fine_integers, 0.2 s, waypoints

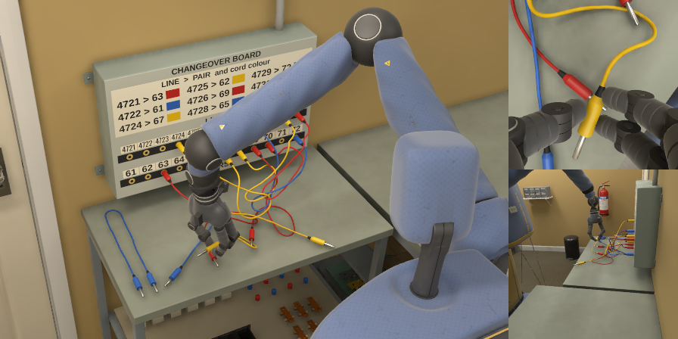R 726 30 70, 8 -15 -98, -88 -48 0, 8, tips 0 -17 175, 15 17 177, -15 11 178. Base. Camera -484 616 1312, 69 -40 -60, -48 -88 3
72600,2990,6984,26207,-15508,2307,849,0,-1698,17532,1517,1681,17674,-1517,1120,17797,0,0,0

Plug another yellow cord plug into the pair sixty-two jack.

73202,2843,6780,28539,-11224,2551,0,0,-94,16827,1517,597,17281,-1517,-511,17112,5,11,1
